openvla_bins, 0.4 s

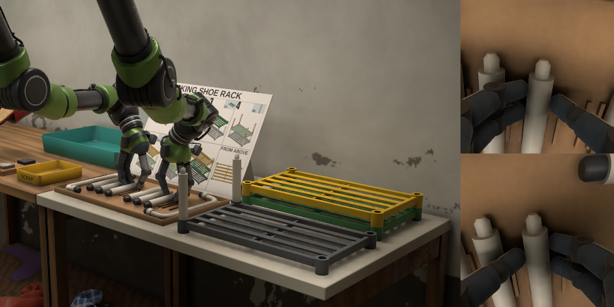R -148 106 1849, -8 99 15, 76 16 -63, 20, tips 0 -19 145, 12 18 146, -12 18 146. L -261 81 1947, -5 98 20, 76 17 -62, 19, tips 0 20 145, 12 -16 146, -12 -17 146. Base. Camera 541, 1 -97 -22

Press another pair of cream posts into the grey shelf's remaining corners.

128 130 128 128 128 128 16 128 139 124 128 121 126 128 120 126 128 130 128 128 128 128 0 128 100 112 128 154 116 128 152 117 128 128 128
